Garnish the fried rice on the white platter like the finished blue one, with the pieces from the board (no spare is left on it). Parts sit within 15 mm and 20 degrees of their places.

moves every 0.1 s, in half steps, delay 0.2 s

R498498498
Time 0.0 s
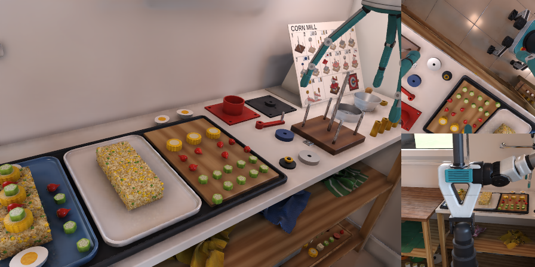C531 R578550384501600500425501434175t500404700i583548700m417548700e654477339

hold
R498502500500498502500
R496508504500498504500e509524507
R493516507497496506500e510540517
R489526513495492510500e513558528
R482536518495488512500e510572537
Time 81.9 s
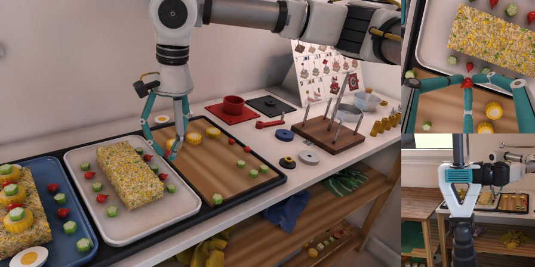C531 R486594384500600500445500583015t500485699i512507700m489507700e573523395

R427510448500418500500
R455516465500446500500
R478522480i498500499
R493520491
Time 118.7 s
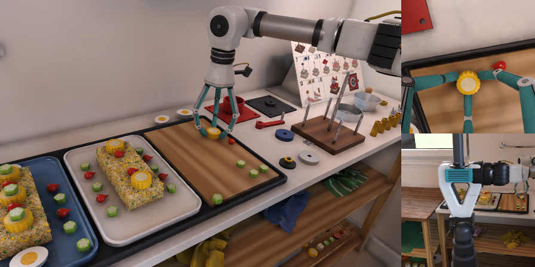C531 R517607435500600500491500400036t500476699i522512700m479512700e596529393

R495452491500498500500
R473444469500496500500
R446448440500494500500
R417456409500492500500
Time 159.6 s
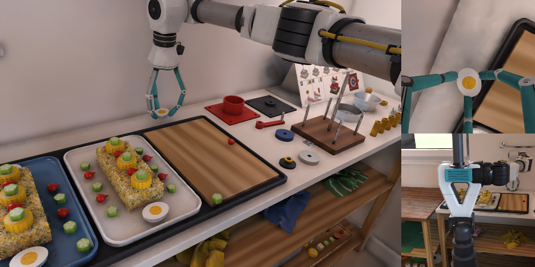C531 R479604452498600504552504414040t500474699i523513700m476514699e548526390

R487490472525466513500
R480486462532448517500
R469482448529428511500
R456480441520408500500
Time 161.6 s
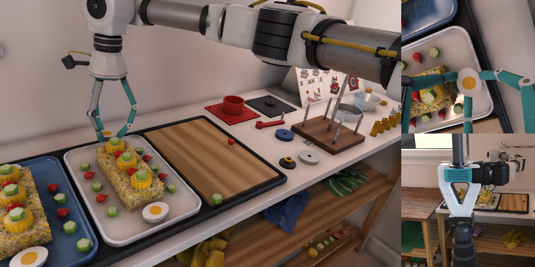C531 R451601410495599489525512596040t500474699i523513700m477513699e538527386

R500522496
R500510496
hold
hold
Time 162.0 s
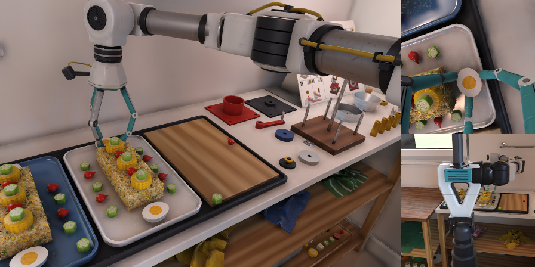C531 R450606409495599489522512597040t500474699i524512700m478514699e538530386

Ri493497498m503498499
hold
Rt500502500i496498499m502499500
Rt500501500i500499500m501500500
Rt500499500i502500500m500501500
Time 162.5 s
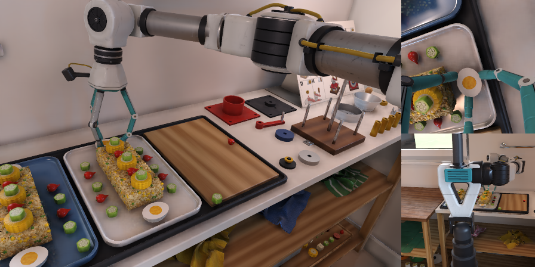C531 R450606409495599489522512597040t500474699i523513700m477514699e538530386

Rt500498500m499501500
Rt500497500i503501500m498502500
Rt500497500m497502500
Rt500497500i504502500m497502500
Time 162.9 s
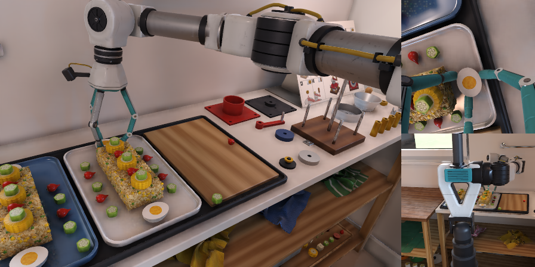C531 R451606409495599489522512597043t500473699i525513700m476515699e538530386

Rm499501500
Ri502501500
hold
R500486498
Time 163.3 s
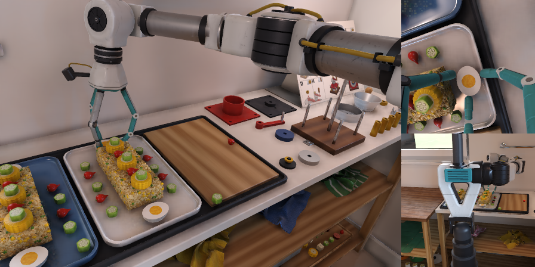C531 R451606409495599489522512597050t500469699i528514700m473517700e538530386

R500464498
R499438486i501501500
R496418459i500501500m499499500
R499396436502500498500t500499500i499501500
R512370427507500495500
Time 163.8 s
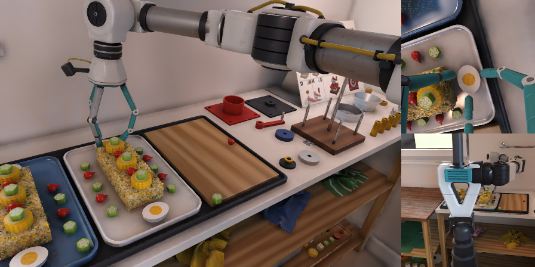C531 R450602409495599489522512597050t500469699i529515700m474517700e538528386

R533350431511500493500
R559340438515500494500
R573354441515500494500
R571384439513500495500
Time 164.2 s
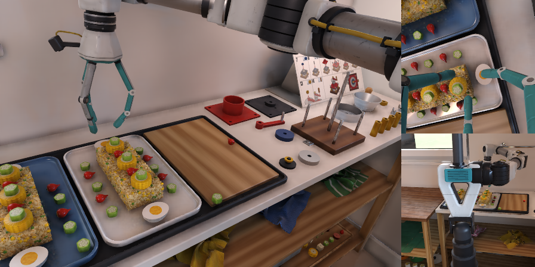C531 R452584399496600492522509597051t500468699i528516700m473516700e541520388

R556422444509500495500
R532456461
R514480479
hold
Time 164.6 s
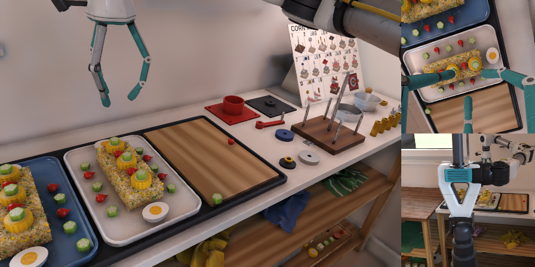C531 R462564391499600500522501597051t500468699i528516700m473516700e550510391

hold
hold
hold
hold
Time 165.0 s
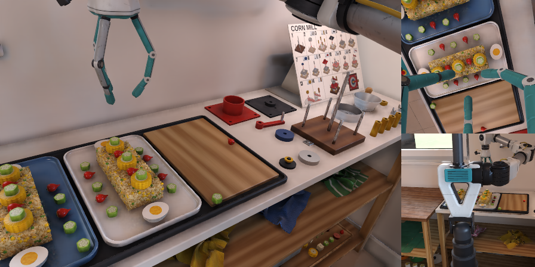C531 R464562389500600500522500597051t500468699i528516700m473516700e551508391

hold
hold
hold
hold
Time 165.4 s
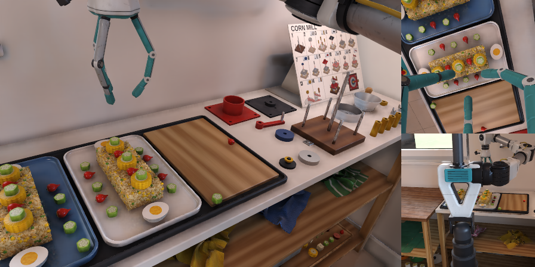C531 R464562389500600500522500597051t500468699i528516700m473516700e551508391

R498498498
hold
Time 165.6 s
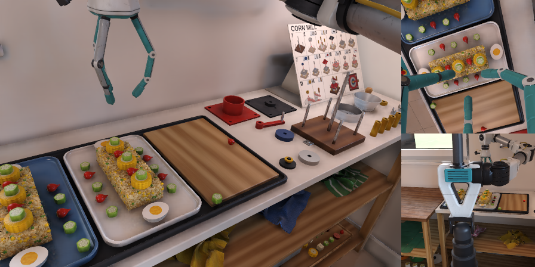C531 R464562389500600500522500597051t500468699i528516700m473516700e551508391

hold
hold
hold
hold
hold
hold
hold
hold
hold
hold
hold
hold
hold
hold
hold
hold
hold
R500498496
done
